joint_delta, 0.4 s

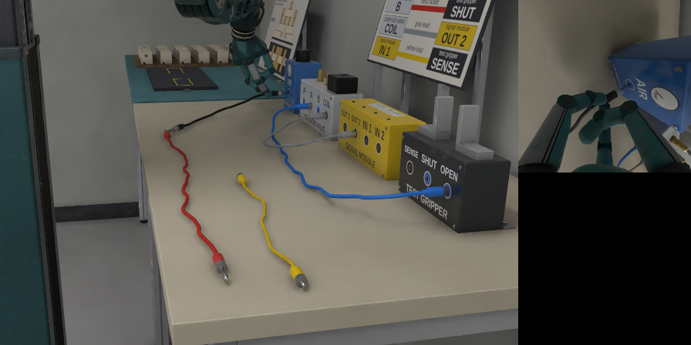R joints -57 53 41 15 -72 100, 449 510 876, 46 -6 -89, 54 -77 33, 11, tips 0 -6 147, -19 -11 99, -13 7 151. Torso joints 661. Base. Camera 65 -1067 1145, 21 93 -29, 98 -22 1

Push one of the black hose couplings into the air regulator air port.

R478464546406542508489t500510494i500500500m509496496 B500500500
